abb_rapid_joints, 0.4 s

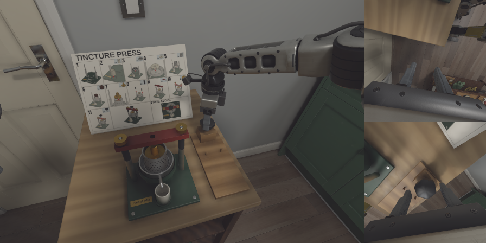R joints 95 33 -115 72 -79 70 -24, 539 -226 902, 0 0 -100, 87 -50 0, 69. L joints 101 69 -95 120 -84 92 -40, 370 284 1017, 0 0 -100, -100 0 0, 44. Torso joints 438. Base. Camera 120 -22 1317, 71 -19 -68, -26 -97 0
T_ROB_R: MoveAbsJ [94.6,33.4,-114.6,72.2,-78.9,70.4,-24.0], vmax, fine, tool0;
T_ROB_R: g_MoveTo 68.6;
T_ROB_L: MoveAbsJ [100.5,69.2,-95.1,119.9,-84.2,92.5,-39.5], vmax, fine, tool0;
T_ROB_L: g_MoveTo 43.9;
Set_torso [438.0];
Set_base [0.0,0.0,0.0];

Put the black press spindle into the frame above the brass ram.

T_ROB_R: MoveAbsJ [93.5,33.1,-114.8,71.6,-79.3,69.4,-24.1], vmax, fine, tool0;
Set_base [0.1,0.0,0.0];
